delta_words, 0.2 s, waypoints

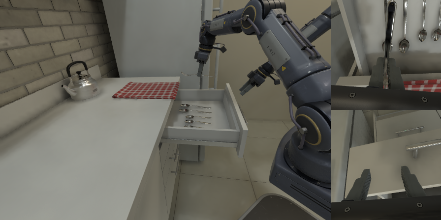R 409 382 845, -59 79 16, -32 -4 -95, 51. L 166 265 860, -19 98 6, -34 -1 -94, 7. Camera 477, -4 48 87, 100 8 0

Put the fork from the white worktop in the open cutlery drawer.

R left 5 down 34 away 5 tipaway 2 ccw 3 tipleft 2 L right 27 down 34 away 28 ccw 6 close 6
